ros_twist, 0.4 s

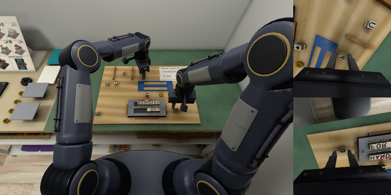R 382 -152 876, 0 -1 -100, 5 100 -1, 33. L 603 25 860, 0 0 -100, 94 34 0, 33. Base. Head 0 58. Camera 43 0 1496, 54 0 -84, 0 -100 0

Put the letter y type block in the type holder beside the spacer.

right_twist: {linear: {x: 0.000, y: 0.000, z: 0.000}, angular: {x: 0.00, y: 0.00, z: 0.00}}
right_gripper: {position: 0.033}
left_twist: {linear: {x: 0.000, y: 0.000, z: -0.008}, angular: {x: 0.00, y: 0.00, z: 0.00}}
left_gripper: {position: 0.000}
cmd_vel: {linear: {x: 0.000, y: 0.000}, angular: {z: 0.000}}
head: {pan: 0.00, tilt: 0.00}
